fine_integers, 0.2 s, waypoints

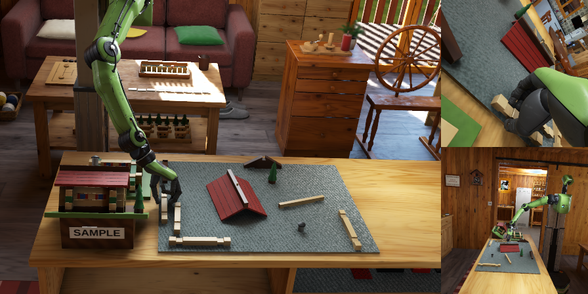R 190 -680 26, 0 -32 -95, 100 2 0, 24, tips 15 27 124, 24 67 125, 7 66 125, -10 40 66. Base. Camera 167 -2123 1036, 11 87 -49, 99 -8 8
18984,-68038,2588,20278,20636,-3348,2413,1481,2739,12439,2369,6654,12517,662,6649,12506,-1003,4008,6588,0,0,0

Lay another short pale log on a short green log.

18946,-69111,2493,20019,20359,-3714,2406,1469,2751,12439,2370,6703,12524,581,6623,12501,-1047,4016,6525,10,0,1
